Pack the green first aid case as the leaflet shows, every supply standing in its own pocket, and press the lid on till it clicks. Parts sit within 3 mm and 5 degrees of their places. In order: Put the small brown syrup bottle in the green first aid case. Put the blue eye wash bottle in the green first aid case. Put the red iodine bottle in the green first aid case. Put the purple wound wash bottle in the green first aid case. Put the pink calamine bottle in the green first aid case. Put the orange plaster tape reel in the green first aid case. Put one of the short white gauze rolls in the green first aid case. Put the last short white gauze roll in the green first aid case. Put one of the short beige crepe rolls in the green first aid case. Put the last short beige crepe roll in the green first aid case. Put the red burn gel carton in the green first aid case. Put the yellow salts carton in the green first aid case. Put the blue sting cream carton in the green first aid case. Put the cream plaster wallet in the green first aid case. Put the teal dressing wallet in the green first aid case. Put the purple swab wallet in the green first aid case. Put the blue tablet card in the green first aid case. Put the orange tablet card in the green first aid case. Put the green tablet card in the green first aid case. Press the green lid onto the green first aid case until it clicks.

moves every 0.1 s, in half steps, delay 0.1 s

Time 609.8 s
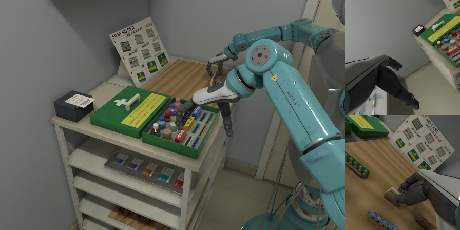C534 R564657579500600500409500542004t516538625i521557624m504556623e657589566 L523599381500600500596500473096t515512623i521394624m504394625e574582314

Rm500495497
Rt499511496
hold
R500492500
R500476500
R497460493
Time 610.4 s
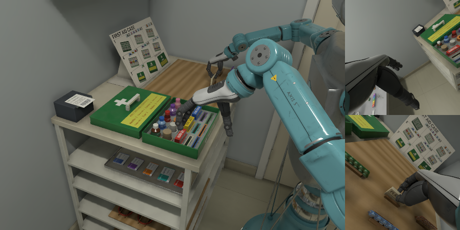C534 R564656579500600500409500542004t515538624i522557624m504556623e657588566 L523599382500600500596500473096t515512623i521394624m504394625e574582314

R494448484
R486448462
R478454435
R470464411e470500502
R465476399498500499500
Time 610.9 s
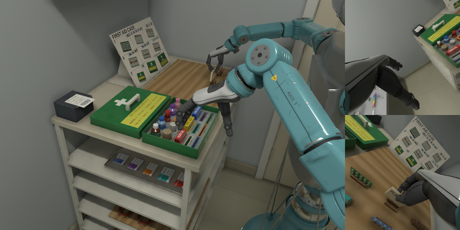C534 R562644571500600500409500542004t515538624i522557624m504556623e656587566 L523599382500600500596500473096t515512623i521394624m504394625e574582314

R463486395
R464494393498498499500
R464498393498498499500
R464500393497498498500
R463500392e415516481
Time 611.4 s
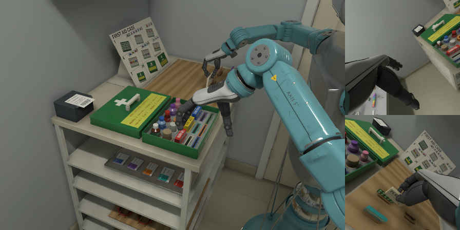C534 R553641544501600499409501541004t515538624i522557624m504556623e642591565 L523599382500600500596500473096t515512623i521394624m504394625e574581314

R463498392499498497500
R464500391499498497500
R465502392
R464500393498498499500
R464498393e412510445
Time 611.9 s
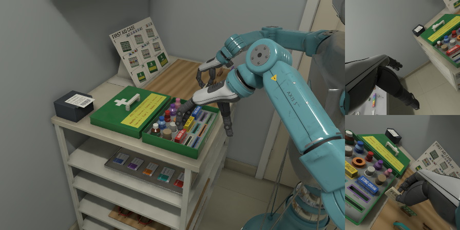C534 R542641512502600497408503540004t515538624i522557624m504556623e613597555 L523599382500600500596500473096t515512623i521394624m504394625e574581314

R464500393498498499500e414506437
R463500392e419506431
R464500393498500499500e424506422
R464498393498500499500e431504419
R464502393497498501500e437504414
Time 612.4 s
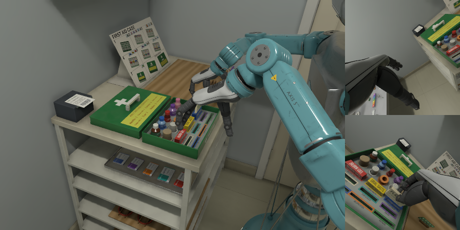C534 R534641487504600496408505539004t515538624i522557624m504556623e596598540 L523599381500600500596500473096t515512623i521394624m504394625e574581314

R464506393497498501500e445504409
R465510396e453504407
R466516402e460506407
R472528418498498499500e473510420
R480536439
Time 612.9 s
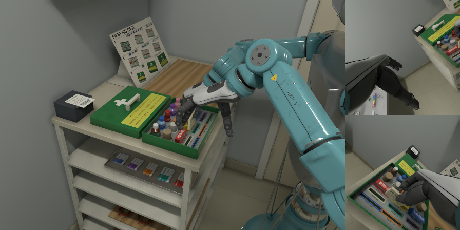C534 R524643457505600495408506538004t515538624i522557624m504556623e581600512 L523599381500600500596500473096t515512623i521394624m504394625e574582314

R488536466499500502500
R495530485
R499520497
hold
hold
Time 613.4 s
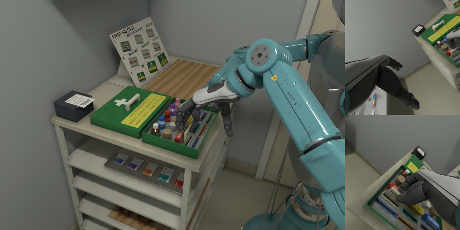C534 R521651450505600494408506538004t515538624i522557624m504556623e580603507 L523599382500600500596500473096t515512623i521394624m504394625e574581314

hold
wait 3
R500502500502500501500
R501506498502498501500
R501512498
R500516500
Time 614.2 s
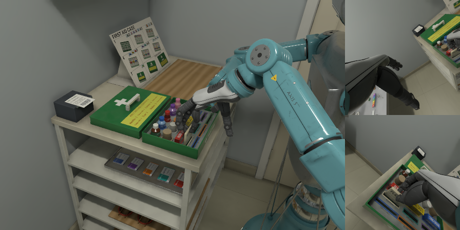C534 R522651450504600495407506537004t515538624i522557624m504556623e580603507 L523599381500600500596500473096t515512623i521394624m504394625e574581314

R500520500
R500524500
R500520500
R500512500
hold
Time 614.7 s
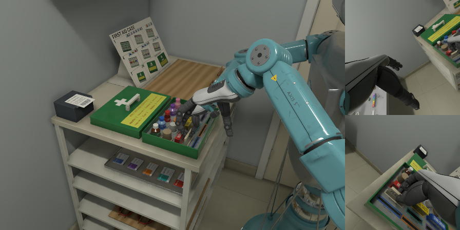C534 R522656450504600495407506537004t515538624i522557624m504556623e581606506 L523599381500600500596500473096t515512623i521394624m504394625e574581314

R500502500
hold
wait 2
R500500500t500505499i500498500m500498499
R500502500t499500500i500499500m500499500
Rt500499500i500501500m500501500
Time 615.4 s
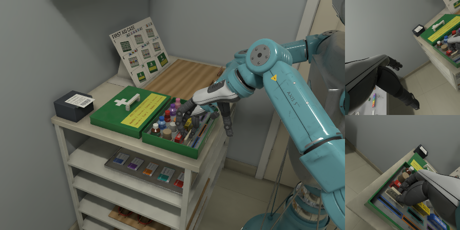C534 R522657450504600495407506537004t515538625i522558625m504556623e581606506 L523599381500600500596500473096t515512623i521394624m504394625e574581314

Rt500499500i500502500m500502500
R500498500t500499500m500502500
R500494500i500502500
R499480502m500501500
R502468508t500497500m500501501
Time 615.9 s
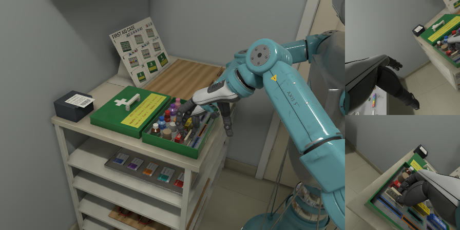C534 R522656450504600495407506537008t515536625i522560624m504559623e581606506 L523599381500600500596500473096t515512623i521394624m504394625e574581314

R510470525
R522480547i499500501m500501502e511488550
R534486569502500501500t500498500m501501502e520490572
R542490587502502501500i499501501e532494587
R547492597m500501500e544498593
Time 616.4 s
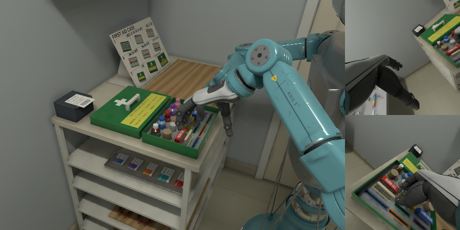C534 R527650462503600496407504537013t515533625i521560625m504560625e583603517 L523599381500600500596500473096t515512623i521394624m504394625e574581314

R548494603503502499500e554496593
R550496604e563494591
R551496602502502501500e569490588
R551496602502502501500
R550498604503502499500
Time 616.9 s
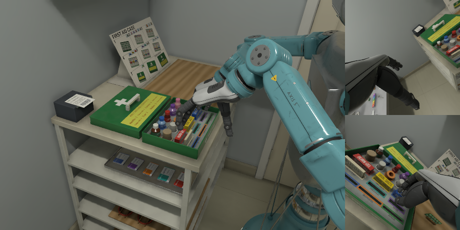C534 R541649491501600497408502539014t515532625i521561626m504561625e602601546 L523599382500600500596500472096t515512623i521394624m504394625e574582314

R548498603503502499500
R549498601502502501500
R549496601502502501500e599472557
R551498602e603466548
R547498600502502501500
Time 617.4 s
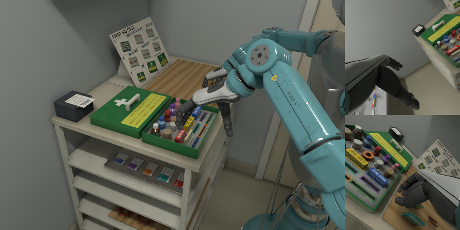C534 R554648519500600499408501540014t515532625i521561626m504561625e628596562 L523599382500600500596500472096t515512623i521394624m504394625e574582314

R544500593
R538502577
R529504562
R519508541
R509510523
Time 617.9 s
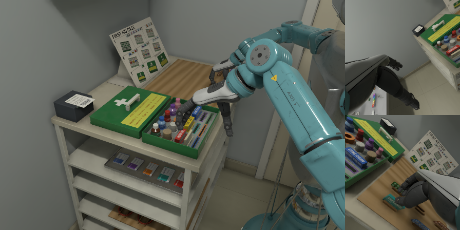C534 R563649537500600499409500541014t515532625i521561626m504561625e648590566 L523599381500600500596500473096t515512623i521394624m504394625e574581314

R503508509
hold
hold
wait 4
R501516498502500501500t501498500i500503500m500503501
R501532498
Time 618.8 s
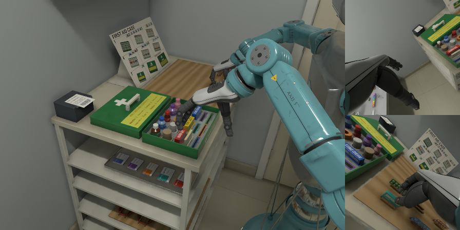C534 R563650538500600499409500541014t515532625i521561626m504561625e648590566 L523599381500600500596500473096t515512623i521394624m504394625e574581314

R503536499
R500528500m500501500
R500516500
hold
hold
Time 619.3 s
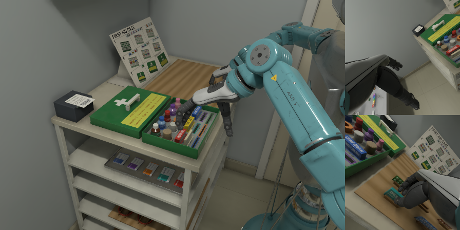C534 R563657538500600500409500541019t515530625i521564626m504564626e648593566 L523599382500600500596500473096t515512623i521394624m504394625e574581314

hold
Rt500506500i501495499m500494498
hold
Rt500507499
Rt501508498i500496499m501495498
Rt501509498i500496499m501495498
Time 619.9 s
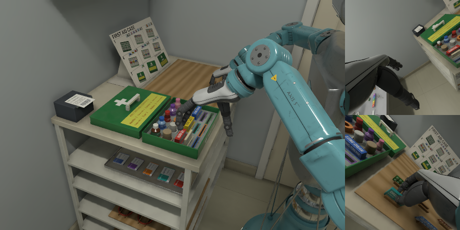C534 R563657538499600500409499541007t516537624i522559625m504558624e648593566 L523599381500600500596500473096t515512623i521394624m504394625e574581314

Ri500496499
Rt501509498i499496499m500495498
Rt500509497m500495497
Rt500510497
Rt499510497
Rt499511496m500495497
hold
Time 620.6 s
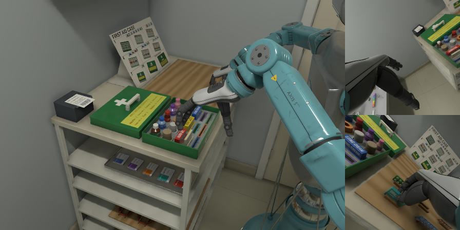C534 R563657538499600500409499541004t515539624i521558625m504557623e648593566 L523599381500600500596500473096t515512623i521394624m504394625e574581314

hold
R500484500
R498468499
R495456490
R487454475
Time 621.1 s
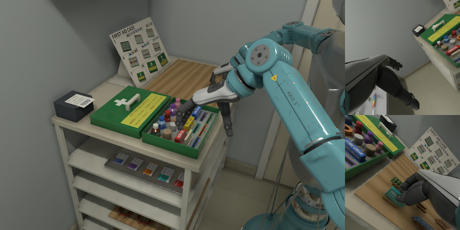C534 R563651538499600500409499541004t515540624i521558625m504557623e648591566 L523599382500600500596500473096t515512623i521394624m504394625e574581314

R475460450499500497500
R464468427e423508490
R457478412498498499500e405510481
R454486406498498499500
R452492402497498498500
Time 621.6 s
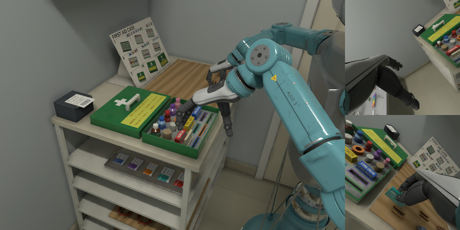C534 R555644521500600499408501540004t515540624i521559625m504557623e633593564 L523599381500600500596500473096t515512623i521394624m504394625e574582314

R452496402497498498500
R453498400497498498500
R453500400e405512436
R452502402498498499500e412508431
R453506403497498498500e421508427
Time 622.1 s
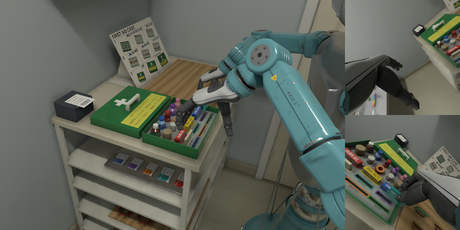C534 R543643495503600497408504539004t515540624i521559625m504557623e607598550 L523599382500600500596500473096t515512623i521394624m504394625e574582314

R456510407
R459514416
R469524434
R479528455
R489526476
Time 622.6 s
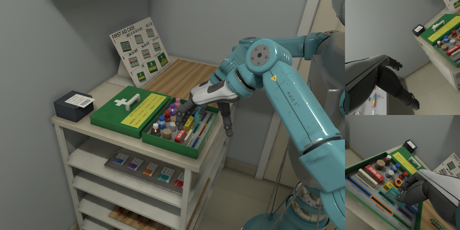C534 R532648473504600496408505539004t515540624i521559625m504557623e589602530 L523599381500600500596500473096t515512623i521394624m504394625e574582314

R497522491498498499500
hold
R499504502
hold
hold
hold
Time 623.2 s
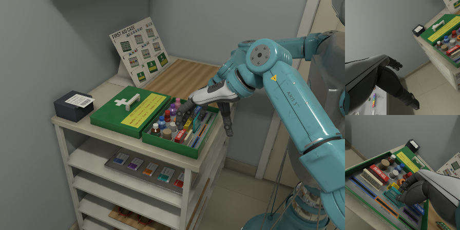C534 R532651472505600495408506538004t515540624i521559625m504557623e589604529 L523599381500600500596500473096t515512623i521394624m504394625e574582314

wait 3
R503502499499500509500
R506506499498498513500
R506512499499496509500
R503516499499498504500
R500520500e503504499
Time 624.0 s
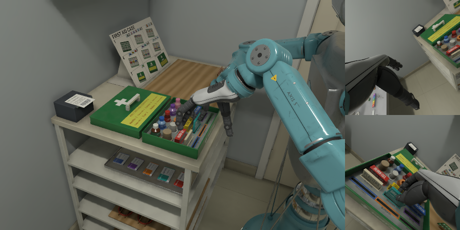C534 R532652471498600494407501536004t515540624i521559625m504557623e591605530 L523599382500600500596500473096t515512623i521394624m504394625e574582314

R500522500e501504498
R500518500
R500514500
hold
R500502500
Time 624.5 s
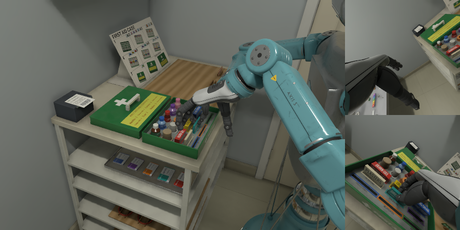C534 R532657472498600494407500536004t515540624i521559625m504557623e591607530 L523599381500600500596500473096t515512623i521394624m504394625e574582314

hold
hold
R500502500t500505498i500498499m500497499
Rt501500500i500499500m500499500
Rt500499500i500501500m500501500
Rt500499500i500502500m500502500
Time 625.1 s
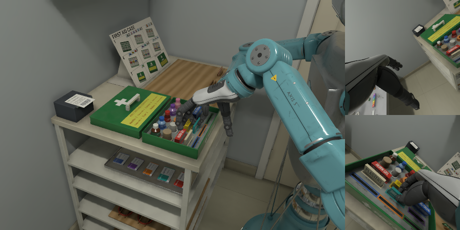C534 R532657472498600494407500536006t515538624i521559625m504558623e591607530 L523599381500600500596500473096t515512623i521394624m504394625e574582314

R500498500t500499500i500502500m500502500
R500494500i500502500m500502500
R501480503
R503470509t500496500i500499500m500501501
R513472528i500499500
R523480549t500496500m500500502
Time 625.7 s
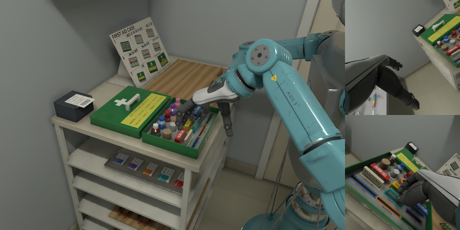C534 R532654472498600494407500536010t515537624i521561625m504560623e591606531 L523599381500600500596500473096t515512623i521394624m504394625e574582314

R534486572e545482563
R541490591501502498500i500501500m500500501
R544494600
R548496603
R550496604501500498500e594476568
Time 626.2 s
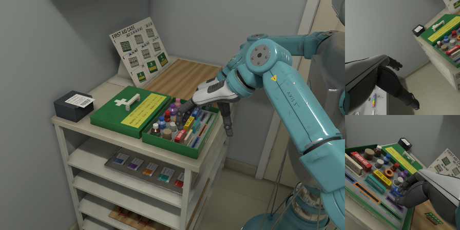C534 R541650492498600495407500537013t515533624i521561625m504561625e605602548 L523599381500600500596500472096t515512623i521394624m504394625e574582314

R550496604e598472559
R548498605503502499500e600470551
R548498605
R550498604501502498500
R550498604501502498500
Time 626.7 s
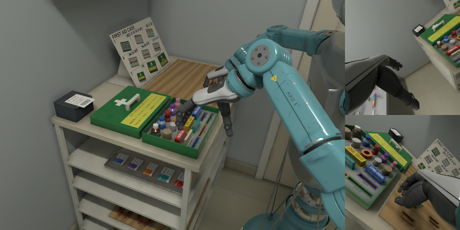C534 R555649522498600496408500538014t515533624i521561625m504561625e637593564 L523599382500600500596500472096t515512623i521394624m504394625e574582314

R550498604
R547498604503502499500
R547498604
R548498605501502498500
R548498605501502498500
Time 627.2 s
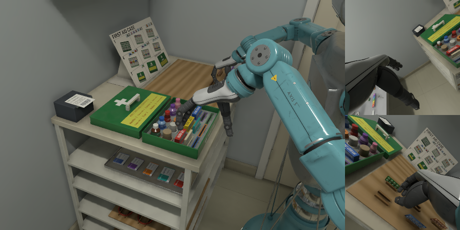C534 R567649547499600498408500539014t515533624i521561625m504561625e657587566 L523599381500600500596500473096t515512623i521394624m504394625e574582314

R548498605
R548498605503502499500
R550496604
R548498603
R548498605
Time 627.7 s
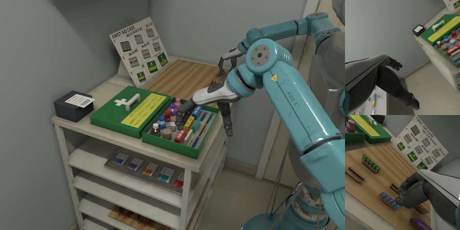C534 R580648575499600499408500540014t515533624i521561625m504561625e673580564 L523599381500600500596500473096t515512623i521394624m504394625e574582314

R546500602503502499500e518498495
R545500596e508506498
R538502582
R530506565
R519510541
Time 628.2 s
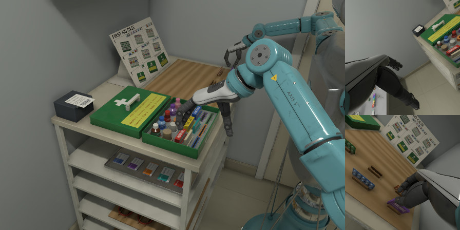C534 R592648602499600500409500541014t515533624i521561625m504561625e676580562 L523599382500600500596500472096t515512623i521394624m504394625e574581314

R510510521
R505506508
hold
hold
hold
hold
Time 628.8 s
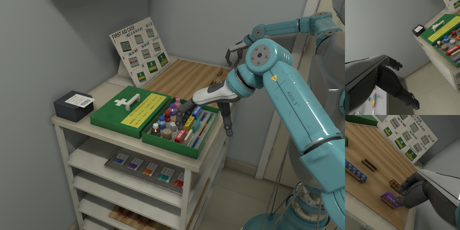C534 R594650606500600500409500541014t515533624i521561625m504561625e675580563 L523599381500600500596500473096t515512623i521394624m504394625e574581314

hold
R502518501t500497500i500502500m500503500
R502534501500498500500
R502536501
R502528501
R501516498
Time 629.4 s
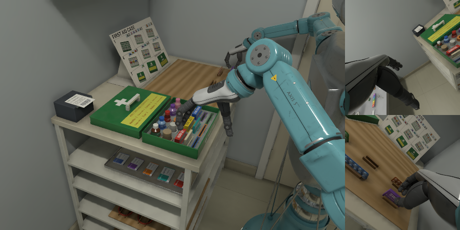C534 R595656607500600500409500540019t515530624i521563625m504563625e674581563 L523599382500600500596500473096t515512623i521394624m504394625e574581314

hold
hold
hold
Rt500504500i501497500m500495498
hold
Rt500504500i500497500
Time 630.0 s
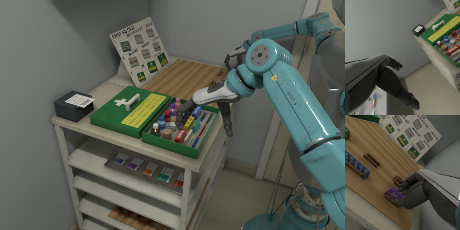C534 R595657606500600500409500540016t515531624i522562625m504561624e673581563 L523599381500600500596500473096t515512623i521394624m504394625e574581314

Rt501505499i500496499m500496499
Rt501506499i499496499m501496499
Rt501506499i500496499
Rt500505500i500496499m501496499
Ri500496499m500496499
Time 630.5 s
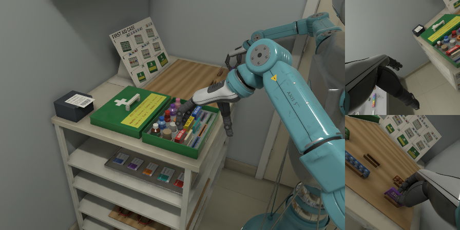C534 R595657606500600500409500540006t516537624i521558624m504557623e673581563 L523599381500600500596500473096t515512623i521394624m504394625e574581314

Rt499506499
Rt499509498i499496499m499495498
Rt499510497i499496499m500495497
Rt499511496i499495498
Rt499512496i499494498
R500492500
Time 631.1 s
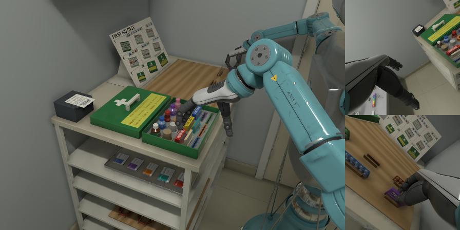C534 R595657606500600500409500540004t515537625i521556624m504556623e674581563 L523599381500600500596500473096t515512623i521394624m504394625e574581314

R500476500
R495462492
R490452479
R480454458
R466462431
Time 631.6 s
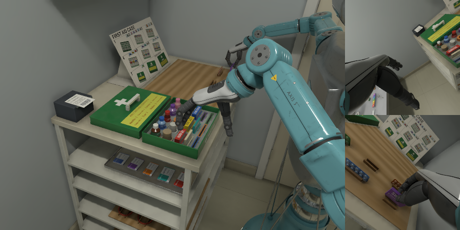C534 R593648604500600500409500541004t514538625i520556624m504556623e677579562 L523599382500600500596500473096t515512623i521394624m504394625e574581314

R456474410499498497500
R453484400
R449492398497500498500
R449496395
R449500395
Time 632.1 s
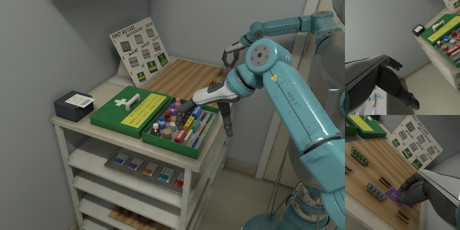C534 R582643579501600499408501540004t514538625i520556624m504556623e673579563 L523599381500600500596500473096t515512623i521394624m504394625e574581314

R449500395497498501500
R450500396497498498500
R450500396
R449500395497500498500
R449500395e411524504
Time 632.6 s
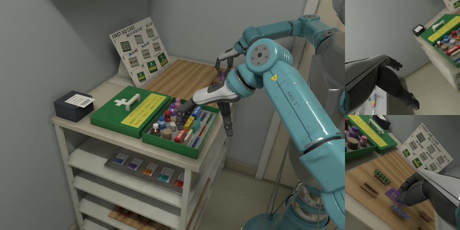C534 R570643554502600498408503539004t514538625i520556624m504556623e661584566 L523599382500600500596500473096t515512623i521394624m504394625e574581314

R450500396498498499500
R450500396498498499500
R450500396
R450500396
R449500395498498499500
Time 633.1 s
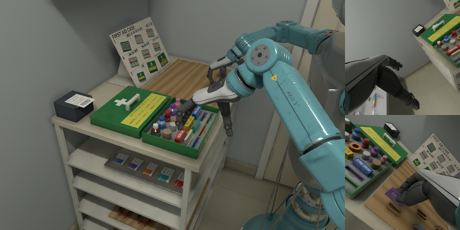C534 R555643524503600496408505539004t514538625i520556624m504556623e630593563 L523599382500600500596500473096t515512623i521394624m504394625e574582314

R449500395
R452502402e401514447
R458508411e413510446
R468518429
R478530453
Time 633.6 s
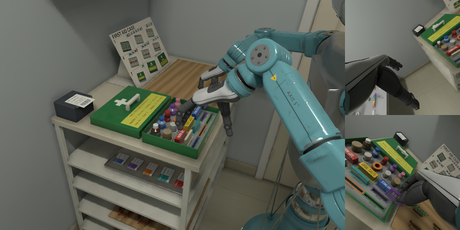C534 R543644498504600495408506538004t514538625i520556624m504556623e606598550 L523599381500600500596500473096t515512623i521394624m504394625e574582314

R489534476
R497528491
R499518497
R500510500
R500504500498500499500
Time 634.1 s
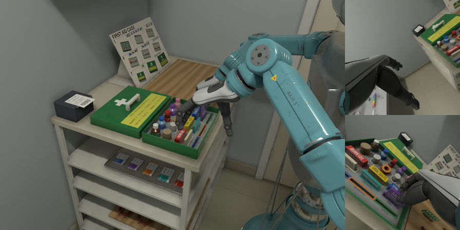C534 R541651493504600495408505538004t514538625i520556624m504556623e604602547 L523599382500600500596500473096t515512623i521394624m504394625e574582314

hold
hold
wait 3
R502500501
R502504501499498502500
R502510501
